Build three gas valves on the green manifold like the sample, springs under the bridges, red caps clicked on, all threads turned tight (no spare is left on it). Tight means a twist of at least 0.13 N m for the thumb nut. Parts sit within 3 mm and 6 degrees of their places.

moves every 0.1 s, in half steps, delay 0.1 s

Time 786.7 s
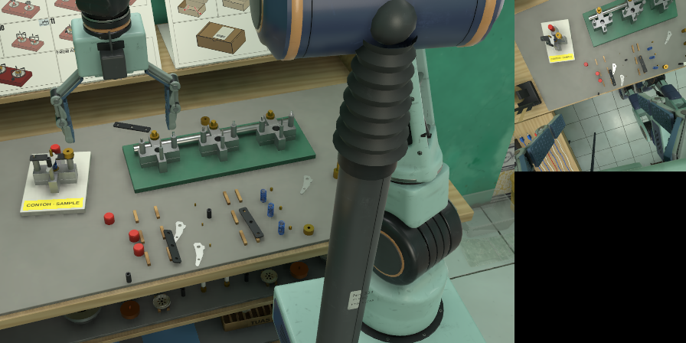C542 R454673460500600500597500524138e536593430

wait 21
Re504502513
Re508502522
Re508504524
Re508504526
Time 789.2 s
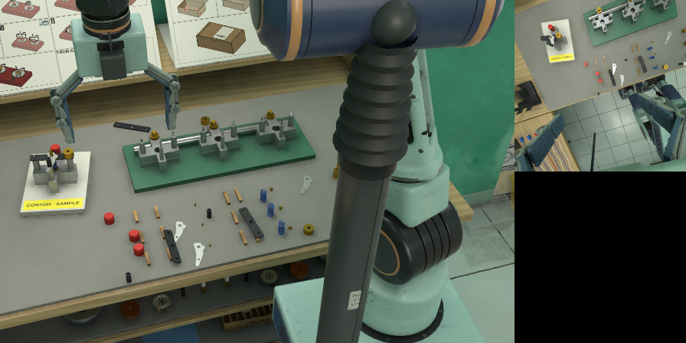C542 R454673460500600501597500524138e537593434

Re509506528
Re509506532
Re508508534
Re510510538
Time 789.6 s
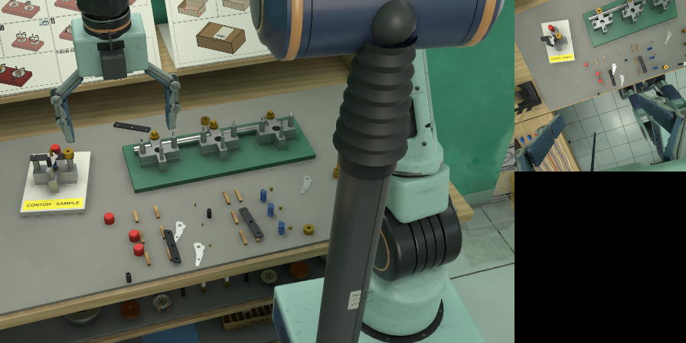C542 R454673460500600501597500524138e539595441

Re509514542
Re509516544
R506498503500500500460e512514539
R525498508500500500460e526504517
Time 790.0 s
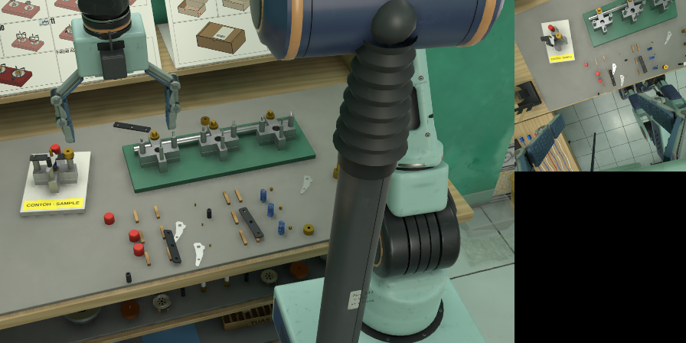C542 R454673460500600501597500524138e541598450

R548502514500498500460e545492496
R571512522500498500460e563482476
R589522527500498500460e571480461
R589528527498498500460e563480450
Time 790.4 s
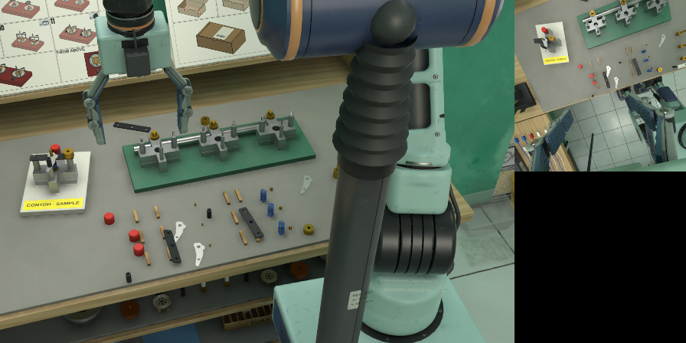C542 R466675463499600501597500525098e554595445

R588530529498500500460e558488459
R588534529500500498460e567502489
R596538533500500498460
R596538533500498500471
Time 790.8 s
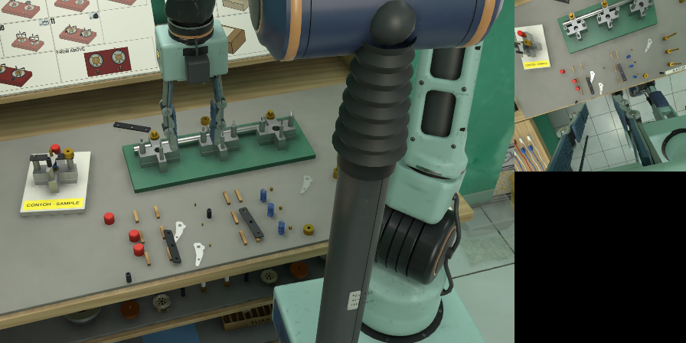C542 R486682469499600501597500526040e570595441

R596540531
R594540530
R594542530498498498500
R591544536
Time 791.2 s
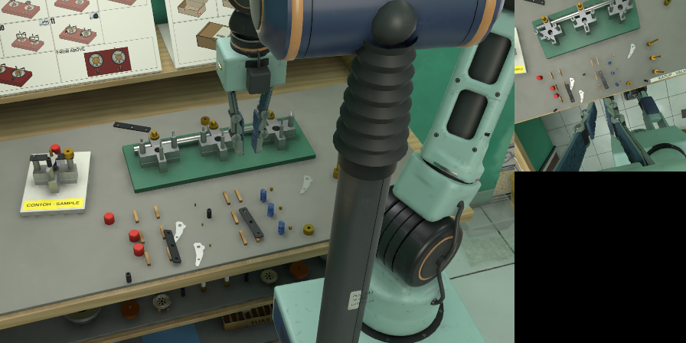C542 R507691476499600500596501527018e589601444

R586546543500498498500
R586546545
R590546542
R590546534500498498500
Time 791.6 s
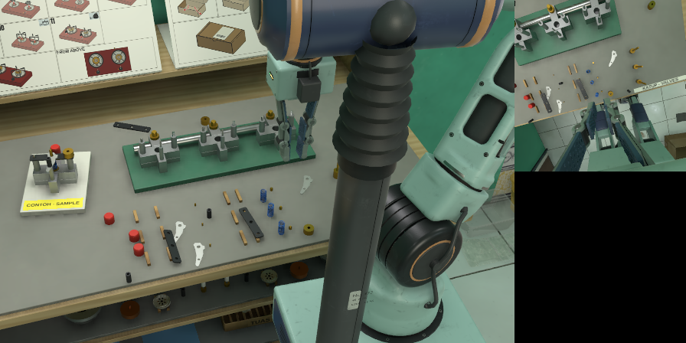C542 R526701485499600499596501528018e601607443

R591550528e553530487
R590554521e554532483
R589556515502498498500e548530478
R568552507
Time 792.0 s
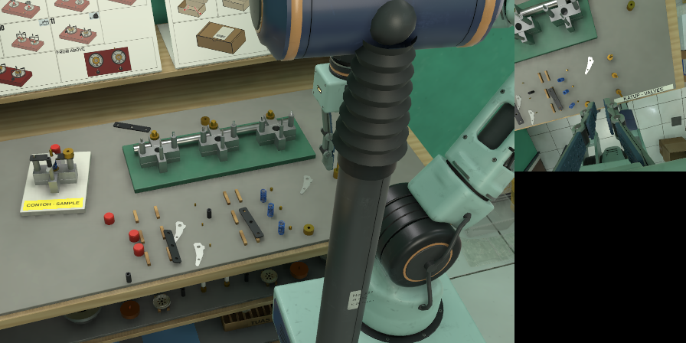C542 R546713491499600499596501530018e613614439

R546548502
R524532502
R508514501
R502504500
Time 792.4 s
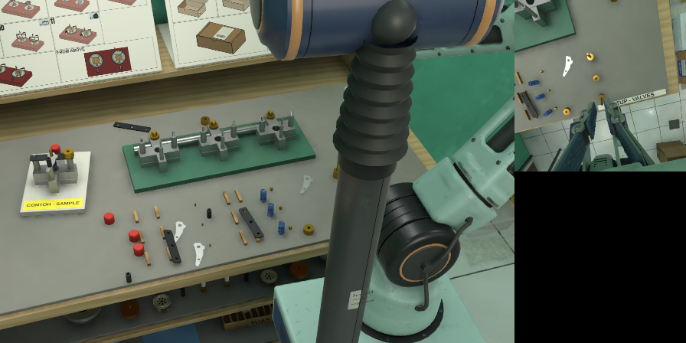C542 R555722491500600500595500530018e616617438

R500502500
hold
hold
R500520498
